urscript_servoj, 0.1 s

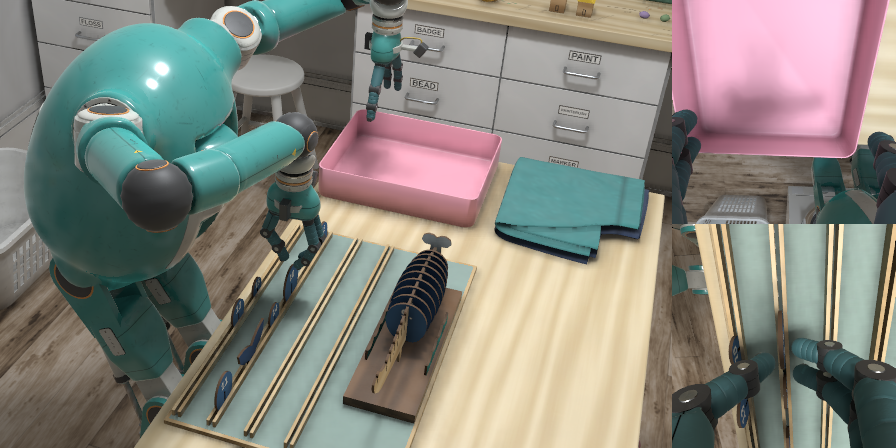R joints 112 76 -81 132 103 -81 79, 361 -172 103, 0 2 -100, 100 1 0, 13, tips 0 -16 145, 12 14 146, -12 14 147. L joints 78 85 -28 124 -71 109 -28, 373 287 189, 1 0 -100, 0 -100 0, 126, tips 0 75 145, 12 -74 147, -12 -74 147. Torso joints 438. Base. Camera 830 -1384 1062, -25 78 -57, 94 33 4
servoj([1.9466, 1.3231, -1.4131, 2.3017, 1.7992, -1.4108, 1.3774]) # right
rq_move(230) # right
set_thumb([0.000, -0.016, 0.145]) # right
set_index([0.012, 0.014, 0.146]) # right
set_middle([-0.012, 0.014, 0.147]) # right
servoj([1.3552, 1.4850, -0.4925, 2.1599, -1.2450, 1.9104, -0.4860]) # left
rq_move(0) # left
set_thumb([0.000, 0.075, 0.145]) # left
set_index([0.012, -0.074, 0.147]) # left
set_middle([-0.012, -0.074, 0.147]) # left
set_torso([0.438])
set_base([0.000, 0.000, 0.0000])

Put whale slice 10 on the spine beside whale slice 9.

servoj([1.9230, 1.3203, -1.4225, 2.3176, 1.7689, -1.3920, 1.3909]) # right
rq_move(229) # right
set_middle([-0.012, 0.015, 0.147]) # right
